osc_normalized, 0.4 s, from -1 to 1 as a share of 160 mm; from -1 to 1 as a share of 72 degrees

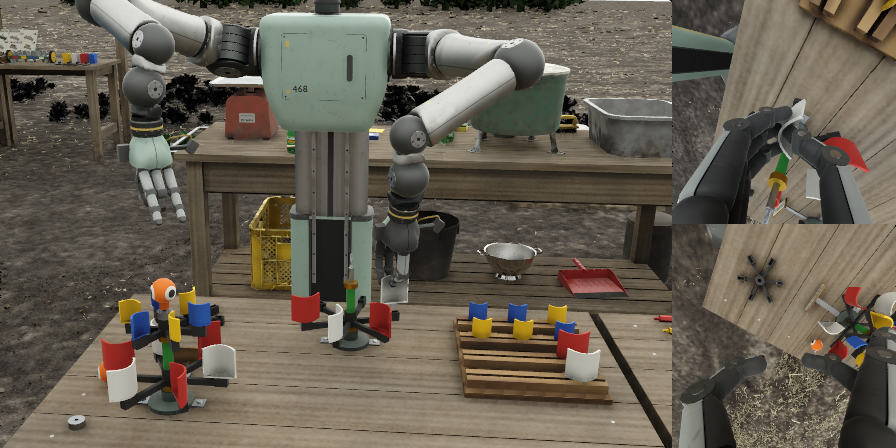R 554 -290 1132, -1 -1 -100, 81 59 -1, 36, tips 0 -27 129, 23 99 133, 0 26 131, -23 102 129. L 475 175 975, -21 -10 -97, 90 36 -23, 0, tips 0 6 144, 23 0 144, 0 -9 148, -23 -3 145. Base. Camera 1872 167 1550, -95 -7 -31, -8 100 1

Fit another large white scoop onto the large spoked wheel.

[0.000, 0.002, 0.001, 0.000, 0.000, 0.000, 0.43, 0.000, 0.000, 0.000, 0.000, 0.000, 0.000, 0.000, 0.000, 0.000, 0.000, 0.000, 0.000, -0.007, 0.015, -0.055, -0.002, 0.004, 0.005, 0.99, 0.000, 0.000, 0.000, 0.000, 0.000, 0.000, 0.000, 0.000, 0.000, 0.000, 0.000, 0.000, 0.000, 0.000, 0.000]
